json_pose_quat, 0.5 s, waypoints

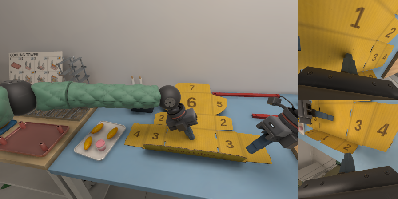R 688 -312 896, -6 51 -86, 48 -74 -47, 0. L 778 -130 815, 4 -43 -90, 8 -90 43, 0. Camera 304 -144 1310, 78 30 -55, 30 -95 -9
{"right": {"position": [0.688, -0.312, 0.896], "rotation": [0.261, -0.933, -0.245, -0.038], "gripper": 0.000}, "left": {"position": [0.778, -0.130, 0.815], "rotation": [0.221, 0.974, 0.042, 0.012], "gripper": 0.000}}

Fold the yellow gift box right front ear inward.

{"right": {"position": [0.670, -0.322, 0.855], "rotation": [0.298, -0.954, -0.039, 0.010]}, "left": {"position": [0.776, -0.130, 0.798], "rotation": [0.216, 0.975, 0.042, 0.008]}}
